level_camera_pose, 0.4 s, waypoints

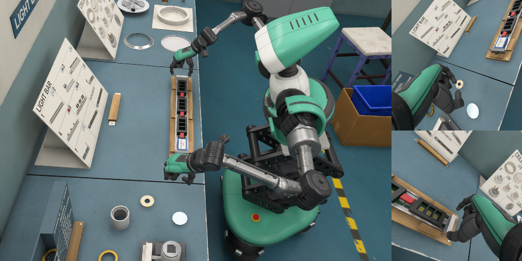R 55 1013 1408, 1 100 1, -100 1 0, 42, tips 14 7 124, 15 84 125, 6 44 68, -10 40 60, -22 40 54. L 60 931 735, 1 100 0, 84 -1 -55, 11, tips 17 -29 106, 18 -65 108, 7 -44 74, -10 -40 66, -21 -39 59. Base. Camera 1852, 8 69 71, 99 -12 0
R514753602501600501400501500042t500500500i500500500m500500500r500500500l500500500 L515733434501600500584499445011t500500500i500500500m500500500r500500500l500500500 B500500500

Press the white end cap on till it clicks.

R506754602500600500400500498041t500502500i500501500m500500506r500500504l500500505 L515733434501600500584499445010
